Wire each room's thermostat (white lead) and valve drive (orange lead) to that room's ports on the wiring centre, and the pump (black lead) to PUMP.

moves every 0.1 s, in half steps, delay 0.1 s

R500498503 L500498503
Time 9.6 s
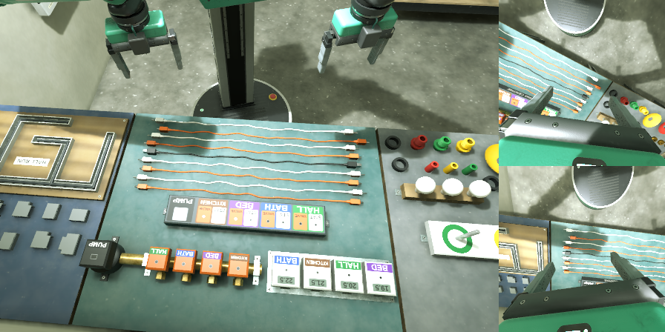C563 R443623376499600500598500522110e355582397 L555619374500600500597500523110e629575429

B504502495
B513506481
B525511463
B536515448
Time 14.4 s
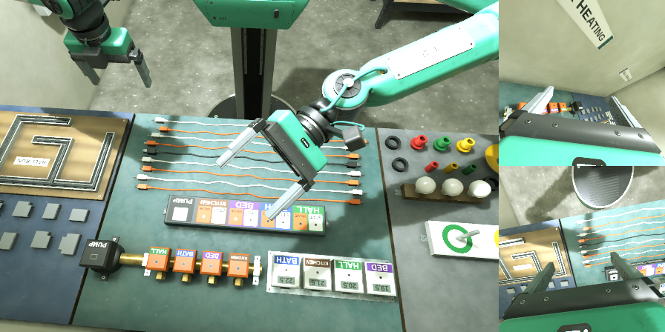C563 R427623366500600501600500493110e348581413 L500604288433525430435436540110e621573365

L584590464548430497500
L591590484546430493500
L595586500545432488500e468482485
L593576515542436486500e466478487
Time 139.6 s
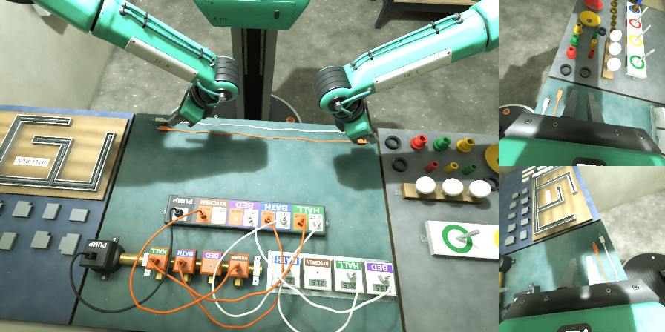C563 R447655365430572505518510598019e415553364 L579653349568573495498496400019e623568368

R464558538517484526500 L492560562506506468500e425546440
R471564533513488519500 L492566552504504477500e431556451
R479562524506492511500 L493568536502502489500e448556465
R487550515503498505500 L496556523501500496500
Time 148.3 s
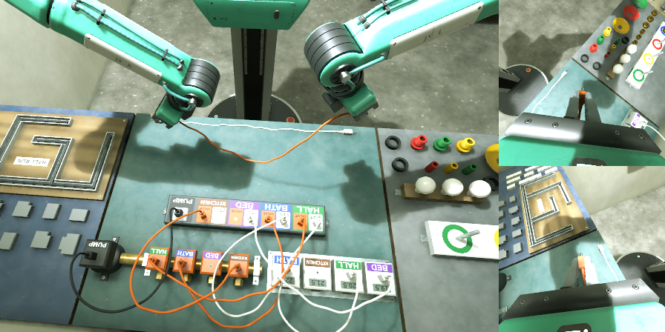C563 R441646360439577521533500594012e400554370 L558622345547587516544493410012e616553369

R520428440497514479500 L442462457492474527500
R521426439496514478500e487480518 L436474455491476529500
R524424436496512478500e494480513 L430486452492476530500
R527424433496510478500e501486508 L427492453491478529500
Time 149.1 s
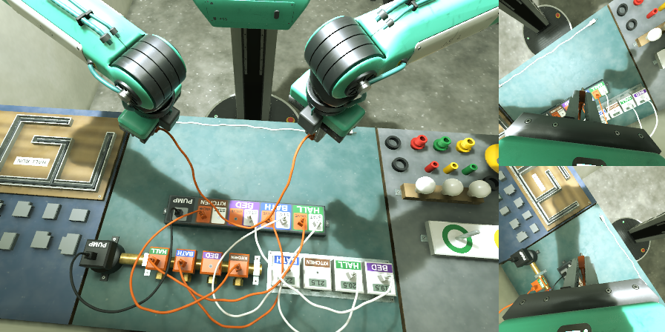C563 R452616330472593522547493588012e395547376 L529614324503599513571507430012e609554364

R544490403484502467500e521530473 L419496450481488525500
R545494406481502467500e517534475 L420498452477490523500
R541496414478502468500e511534478 L425496456476492519500
R538498419478500468500e507532482 L429496460474494517500
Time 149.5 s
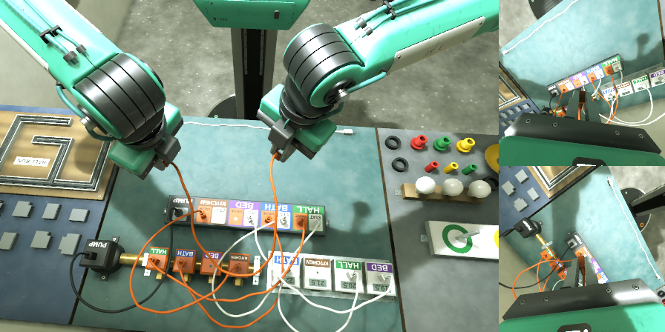C563 R461614309495599512547492588012e399552371 L512614313485599498575510435012e603557360

R536498425476500466500e502532486 L434498463476494516500
R532498430476502466500e498536485 L440502466474494515500
R529498433478502468500e496538486 L444512470474492512500
R531500434478502468500e496540486 L450524475474492512500
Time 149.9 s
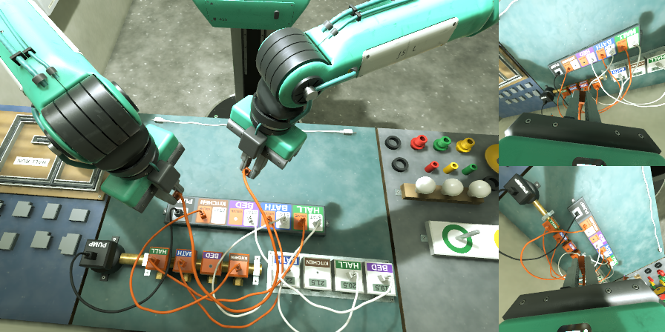C563 R468613292519598496547495588012e400558368 L499614305475595479578507437012e597557357

R530504436478502468500e496546486 L465542483474492512500
R530508436475504468500e496546486 L481558491474492512500
R530534441478504470500e496558486 L492576501478494510500
R526562449481504473500e496572483 L499588504479494509500
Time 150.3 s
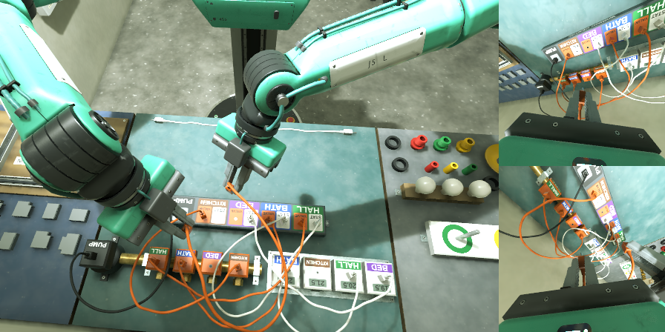C563 R474615278540589480547498588012e398566366 L492624301470587461581502441012e594559355

R518592468487502481500e495572488 L502596504486494507500
R506606490491500489500 L500596503492496503500
R503612503495500496500 L500596503
R499608504e502562491 L502594504
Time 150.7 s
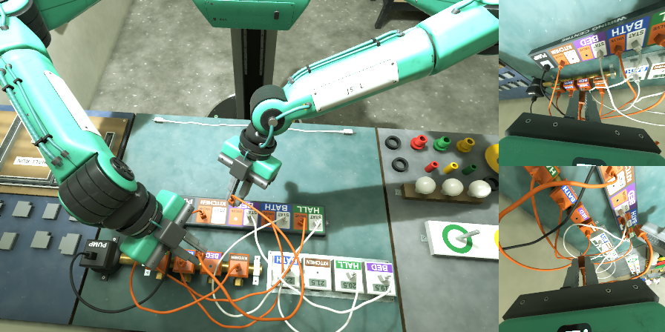C563 R477634272550582472548500588012e396579364 L492645301468582452583500444012e594567353

R502596504e511550491 L502584504
R502580504e512542492 L500570503
R500558503 L502552501
R499538502 L502534501
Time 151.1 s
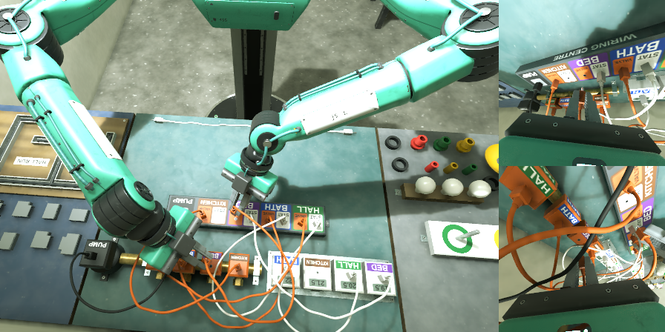C563 R477654272550582472548500588012e396589363 L492663301468582452583500444012e592579350

R500522503 L502520504
R502512504 L500510503
hold
R500500503 L500500503
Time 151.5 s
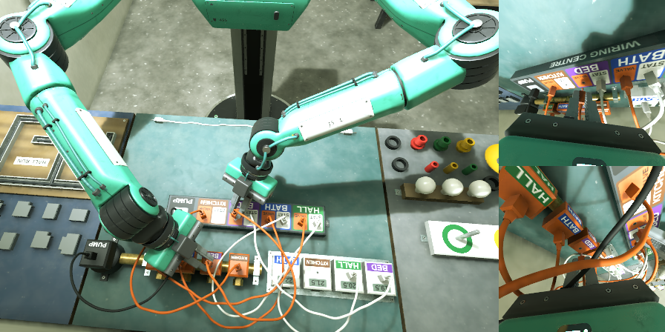C563 R477658272550582472548500588012e397593362 L492667301468582452583500444012e591583349

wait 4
L502498501
R503496503
L504500501
hold
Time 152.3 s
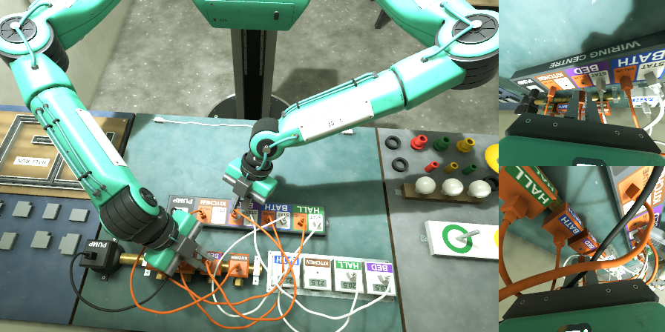C563 R477658272550582472548500588012e397593362 L492667301468582452583500444012e591583349

hold
hold
R502504501 L499506502500500503500
R502512501 L499514502e493512496
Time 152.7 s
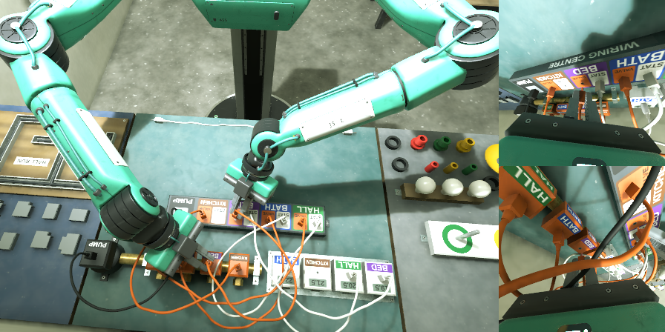C563 R477658272550582472548500588012e397593362 L492667301468582452583500444012e592583349

R503516503 L502516501e493512496
R500514503 L502514501e494510498
R500516503 L500516503
R500514503 L502516501
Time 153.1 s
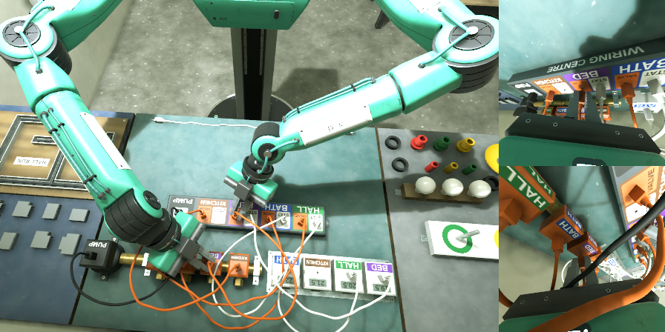C563 R477662272550582472548500587012e398595362 L492671301467581452583501444012e592585349

R503520503 L502520501
R503526503 L502526501
R503530503 L502530501
R503536503 L502532501
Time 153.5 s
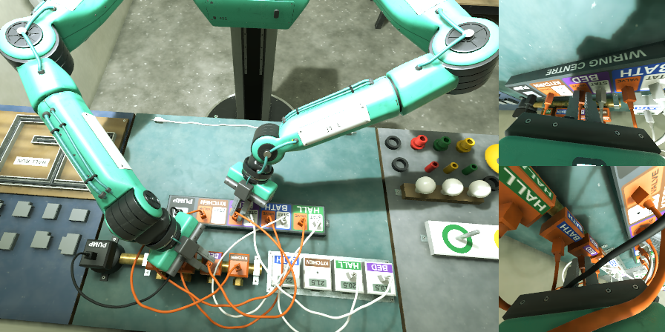C563 R477663272551581471549501587012e398597362 L492672301467580451583500444012e591588348

R503532503 L502530501
hold
R503520503 L502522501
R503512503 L502516501
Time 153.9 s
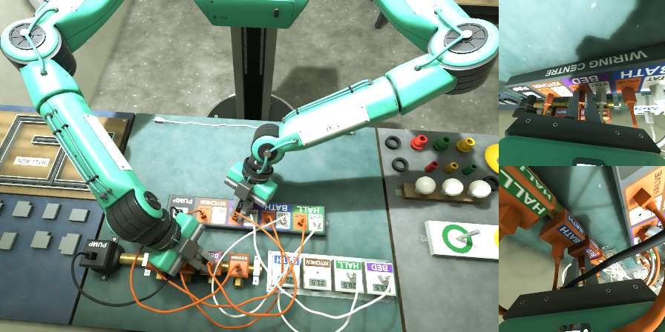C563 R477664272551581471549501587012e398598362 L492672301466580450583500444012e591589348

R503506503 L502508501
R503500503 L502502501
R503496503 L503498503
R503494503 L503496503
